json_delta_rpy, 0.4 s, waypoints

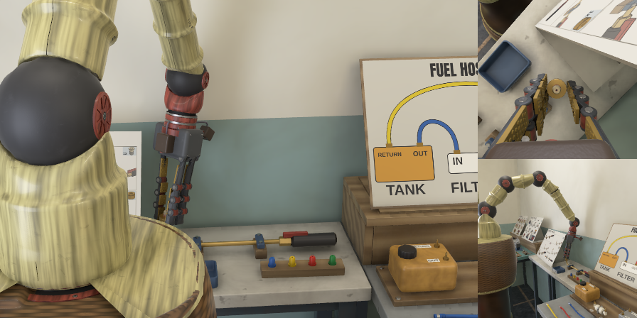R 601 -74 99, -19 17 -97, 65 76 0, 30. Camera -774 -200 748, 93 -1 -36, -2 -100 -1

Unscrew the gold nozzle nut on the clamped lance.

{"arm": {"position": {"x": -3.2, "y": -1.9, "z": 0.4}, "rotation": {"roll": 0.2, "pitch": 0.2, "yaw": -41.4}, "grip": 0.29}}
